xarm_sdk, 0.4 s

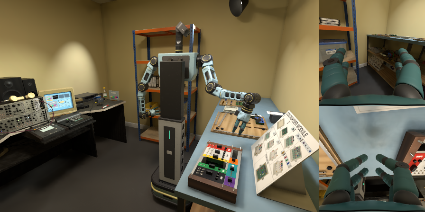R -294 -513 958, -1 25 -97, -100 7 3, 17, tips 18 -17 131, 19 16 131, -19 17 131, -19 -16 131. L 206 260 847, 83 -54 10, -55 -84 4, 112, tips 19 66 131, 19 -66 131, -19 -66 131, -19 66 131. Base. Camera -1335 -485 1401, 86 42 -28, 44 -90 -2
right.set_servo_cartesian([-293.6, -513.3, 957.7, 178.5, 14.5, -94.2])
right.set_gripper_position(129)
right.move_thumb(18.4, -16.7, 131.2)
right.move_index(18.6, 16.4, 130.7)
right.move_middle(-18.6, 16.5, 131.0)
right.move_ring(-18.6, -16.4, 130.8)
left.set_servo_cartesian([206.1, 259.9, 847.3, 21.8, -84.1, 125.0])
left.set_gripper_position(850)
left.move_thumb(18.6, 66.1, 131.1)
left.move_index(18.6, -66.0, 131.1)
left.move_middle(-18.6, -66.0, 131.1)
left.move_ring(-18.6, 66.1, 131.0)
base.move(0.0, 0.0, 0.0)

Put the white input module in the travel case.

right.set_servo_cartesian([-294.2, -513.2, 957.4, 178.6, 14.5, -94.1])
right.set_gripper_position(123)
right.move_index(18.6, 16.3, 130.8)
right.move_middle(-18.6, 16.0, 131.1)
right.move_ring(-18.6, -15.8, 130.8)
left.set_servo_cartesian([205.6, 259.8, 847.5, 21.5, -84.1, 125.3])
base.move(61.8, -19.9, 0.0)
